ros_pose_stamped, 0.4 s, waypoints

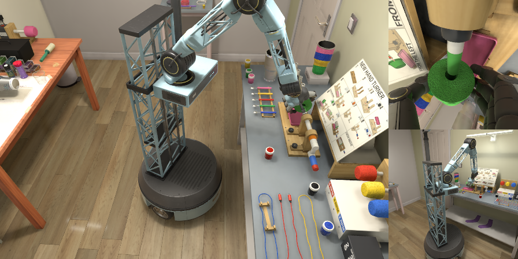R 657 254 121, 19 62 -76, -79 -37 -49, 77, tips 0 -56 176, 30 46 178, 0 44 178, -30 45 178. Base. Camera 743 -1064 1132, -35 62 -70, 88 47 -3
pose: {position: {x: 0.6570, y: 0.2543, z: 0.1213}, orientation: {x: -0.825, y: 0.448, z: 0.070, w: 0.336}}
gripper: {position: 0.0766}
thumb: {thumb_x: 0.0000, thumb_y: -0.0558, thumb_z: 0.1757}
index: {index_x: 0.0303, index_y: 0.0460, index_z: 0.1779}
middle: {middle_x: 0.0000, middle_y: 0.0441, middle_z: 0.1781}
ring: {ring_x: -0.0303, ring_y: 0.0448, ring_z: 0.1779}
base: {forward: 0.0000, left: 0.0000, turn_left: 0.000}

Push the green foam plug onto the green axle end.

pose: {position: {x: 0.6628, y: 0.2373, z: 0.1192}, orientation: {x: -0.836, y: 0.438, z: 0.060, w: 0.324}}
gripper: {position: 0.0733}
thumb: {thumb_x: 0.0000, thumb_y: -0.0534, thumb_z: 0.1757}
index: {index_x: 0.0303, index_y: 0.0443, index_z: 0.1777}
middle: {middle_x: 0.0000, middle_y: 0.0419, middle_z: 0.1780}
ring: {ring_x: -0.0303, ring_y: 0.0443, ring_z: 0.1779}
